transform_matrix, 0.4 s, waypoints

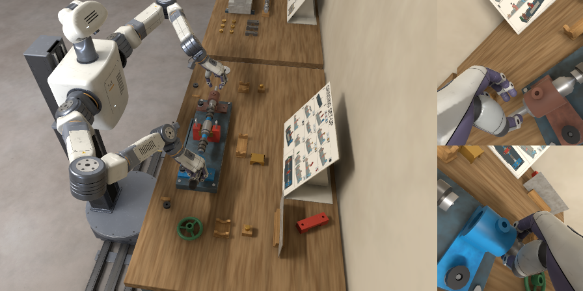R 486 -249 82, 0 -14 -99, 100 -3 1, 8, tips 15 39 122, 25 60 124, 6 64 124, -10 43 56, -22 42 51. L 493 250 137, 0 5 -100, -100 1 0, 30, tips 15 -24 124, 24 -70 125, 6 -69 125, -10 -40 66, -21 -39 59. Base. Camera 691 -1041 1145, -10 67 -74, 99 14 0
right matrix: 0.034 0.999 0.001 0.486 0.990 -0.034 -0.139 -0.249 -0.139 0.006 -0.990 0.082; gripper: 0.008; thumb: 0.015 0.039 0.122; index: 0.025 0.060 0.124; middle: 0.006 0.064 0.124; ring: -0.010 0.043 0.056; little: -0.022 0.042 0.051
left matrix: -0.009 -1.000 0.001 0.493 -0.999 0.009 0.054 0.250 -0.054 -0.001 -0.999 0.137; gripper: 0.030; thumb: 0.015 -0.024 0.124; index: 0.024 -0.070 0.125; middle: 0.006 -0.069 0.125; ring: -0.010 -0.040 0.066; little: -0.021 -0.039 0.059
base: 0.000 0.000 0.000

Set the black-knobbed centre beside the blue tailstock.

right matrix: 0.036 0.999 0.003 0.485 0.990 -0.035 -0.140 -0.249 -0.140 0.008 -0.990 0.083; gripper: 0.058; thumb: 0.015 0.009 0.123; index: 0.024 0.084 0.124; middle: 0.006 0.085 0.125; ring: -0.010 0.042 0.060; little: -0.021 0.040 0.056
left matrix: -0.009 -1.000 0.002 0.492 -0.999 0.009 0.054 0.250 -0.054 -0.001 -0.999 0.137; index: 0.023 -0.070 0.125
